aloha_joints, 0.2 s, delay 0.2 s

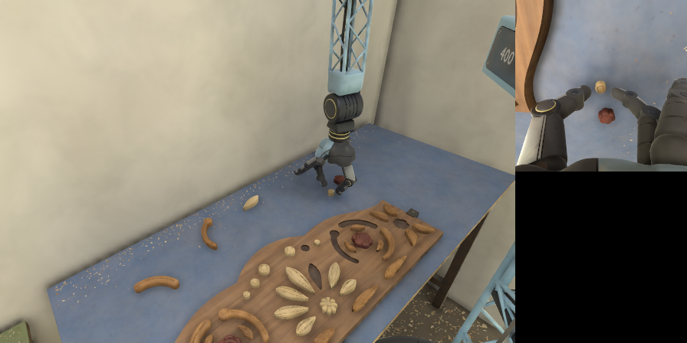R joints 55 75 0 108 0 -4 -22, 359 -419 41, 1 -1 -100, 84 -55 2, 34, tips 0 -30 176, 30 121 160, 0 28 178, -30 124 158. Torso joints 850. Base. Camera 404 424 661, 19 -80 -56, -98 -21 -4
[0.957, 1.303, 0.004, 1.894, 0.006, -0.071, -0.382, 0.23, 0.000, -0.030, 0.176, 0.030, 0.121, 0.160, 0.000, 0.028, 0.178, -0.030, 0.124, 0.158, 0.850, 0.000, 0.000, 0.000]

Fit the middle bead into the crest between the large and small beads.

[0.957, 1.336, 0.004, 1.868, 0.005, -0.079, -0.381, 0.17, 0.000, -0.026, 0.174, 0.030, 0.121, 0.160, 0.000, 0.021, 0.176, -0.030, 0.120, 0.160, 0.850, 0.000, 0.000, 0.000]
